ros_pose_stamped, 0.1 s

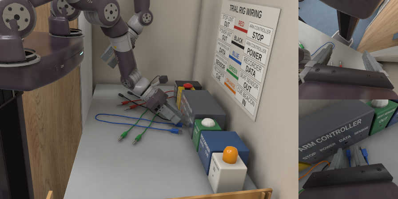R 499 96 37, 81 -14 -57, -17 -98 -1, 34. L 209 233 194, -56 -31 -77, -48 88 0, 94. Base. Camera 451 -835 483, -6 92 -38, 99 9 6
right_pose: {position: {x: 0.4987, y: 0.0963, z: 0.0373}, orientation: {x: 0.882, y: -0.078, z: 0.463, w: 0.038}}
right_gripper: {position: 0.0344}
left_pose: {position: {x: 0.2089, y: 0.2326, z: 0.1938}, orientation: {x: 0.234, y: -0.910, z: 0.086, w: 0.331}}
left_gripper: {position: 0.0940}
base: {forward: 0.0000, left: 0.0000, turn_left: 0.000}

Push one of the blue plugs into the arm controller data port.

right_pose: {position: {x: 0.5009, y: 0.0982, z: 0.0232}, orientation: {x: 0.883, y: -0.073, z: 0.463, w: 0.036}}
left_pose: {position: {x: 0.2090, y: 0.2328, z: 0.1937}, orientation: {x: 0.234, y: -0.910, z: 0.087, w: 0.331}}
